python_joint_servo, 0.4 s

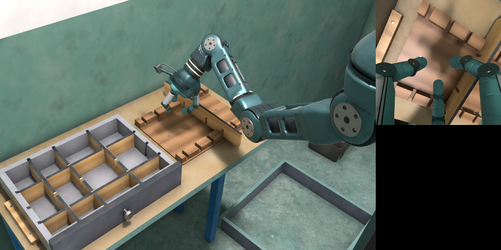R joints 47 43 74 46 -105 87, 525 -349 105, 27 -15 -95, -55 -84 -2, 42, tips 0 -29 152, 25 15 153, -25 15 153. Torso joints 654. Base. Camera 273 624 895, 16 -74 -65, -97 -25 5
arm.servo_j([0.825, 0.750, 1.288, 0.804, -1.835, 1.516])
arm.gripper.move(0.042)
arm.move_thumb(0.000, -0.029, 0.152)
arm.move_index(0.025, 0.015, 0.153)
arm.move_middle(-0.025, 0.015, 0.153)
torso.move(0.654)
base.move(0.000, 0.000, 0.000)

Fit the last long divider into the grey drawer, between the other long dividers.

arm.servo_j([0.966, 0.892, 0.997, 0.782, -1.855, 1.328])
arm.move_middle(-0.025, 0.014, 0.153)
